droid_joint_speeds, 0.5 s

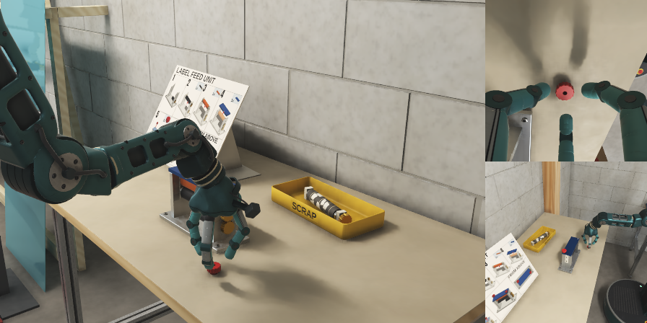R joints -8 16 76 -23 -62 -140, 516 27 42, -5 2 -100, -89 45 6, 46, tips 0 -31 153, 27 15 152, -27 16 152. Torso joints 810. Base. Camera -101 -651 552, 68 66 -33, 70 -72 0

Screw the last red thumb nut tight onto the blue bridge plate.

[0.00, 0.02, -0.18, -0.04, 0.15, 0.08, 0.69, 0.000, 0.000, 0.000, 0.000, 0.000, 0.000, 0.000, 0.000, 0.000, 0.000, 0.000, 0.000, 0.000]
